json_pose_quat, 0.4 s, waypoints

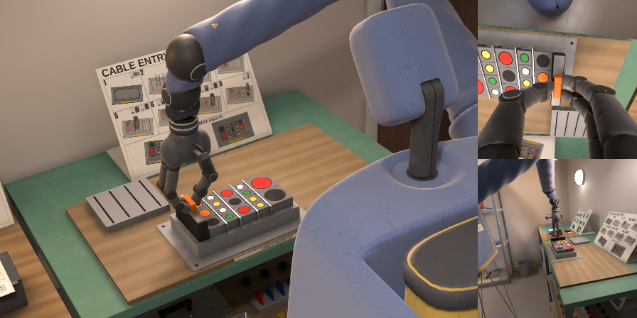R 651 142 1008, 2 3 -100, -8 100 3, 8, tips 0 -15 176, 15 15 177, -15 15 178. Camera -682 598 1972, 78 -34 -53, -44 -90 -7
{"arm": {"position": [0.651, 0.142, 1.008], "rotation": [0.013, -0.040, 0.999, 0.016], "gripper": 0.008, "thumb": [0.000, -0.015, 0.176], "index": [0.015, 0.015, 0.177], "middle": [-0.015, 0.015, 0.178]}}

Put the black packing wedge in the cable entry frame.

{"arm": {"position": [0.653, 0.141, 1.006], "rotation": [0.011, -0.040, 0.999, 0.016], "gripper": 0.000, "thumb": [0.000, 0.007, 0.166], "index": [0.015, -0.002, 0.170], "middle": [-0.015, -0.002, 0.170]}}
